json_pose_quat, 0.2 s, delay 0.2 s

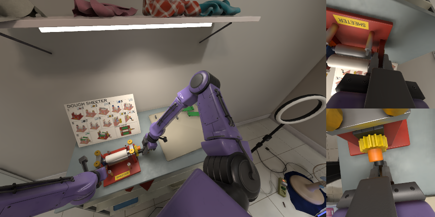R 443 -196 41, 16 44 -88, 94 -34 0, 13. L 484 46 90, 54 -19 -82, 33 94 0, 16. Base. Head -42 42. Camera 111 -55 718, 55 -50 -67, -67 -74 0
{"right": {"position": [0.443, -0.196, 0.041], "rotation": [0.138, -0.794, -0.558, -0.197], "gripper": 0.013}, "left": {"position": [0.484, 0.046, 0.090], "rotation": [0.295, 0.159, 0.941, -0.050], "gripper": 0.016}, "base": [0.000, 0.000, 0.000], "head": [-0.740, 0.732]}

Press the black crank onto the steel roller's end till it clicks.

{"right": {"position": [0.442, -0.197, 0.040], "rotation": [0.143, -0.790, -0.559, -0.205], "gripper": 0.000}, "left": {"position": [0.485, 0.044, 0.091], "rotation": [0.297, 0.166, 0.939, -0.050], "gripper": 0.000}, "head": [-0.739, 0.732]}
